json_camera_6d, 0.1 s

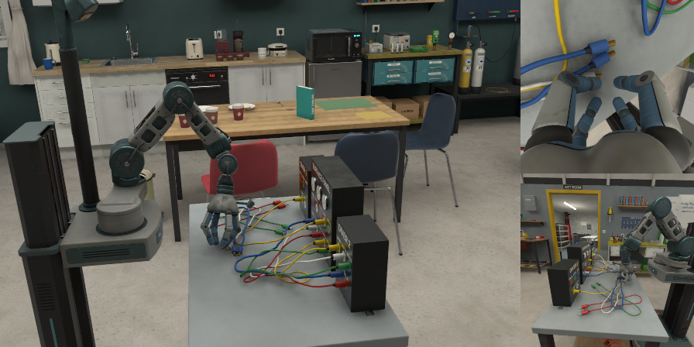R -138 228 1769, -10 99 -9, -87 -14 -47, 35, tips 0 -26 156, 28 0 157, 0 28 157, -28 0 157. Base. Camera 862, -3 -94 -35
{"arm": {"position": [-0.138, 0.228, 1.769], "rotation": [0.476, -0.032, -0.879, -0.873, -0.136, -0.468], "gripper": 0.035, "thumb": [0.000, -0.026, 0.156], "index": [0.028, 0.000, 0.157], "middle": [0.000, 0.028, 0.157], "ring": [-0.028, 0.000, 0.157]}, "base": [0.000, 0.000, 0.000]}

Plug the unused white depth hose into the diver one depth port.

{"arm": {"position": [-0.135, 0.234, 1.779], "rotation": [0.478, -0.032, -0.878, -0.872, -0.135, -0.470], "gripper": 0.037, "thumb": [0.000, -0.028, 0.157], "index": [0.029, 0.000, 0.157], "middle": [0.000, 0.028, 0.157], "ring": [-0.028, 0.000, 0.157]}, "base": [0.000, 0.000, 0.000]}
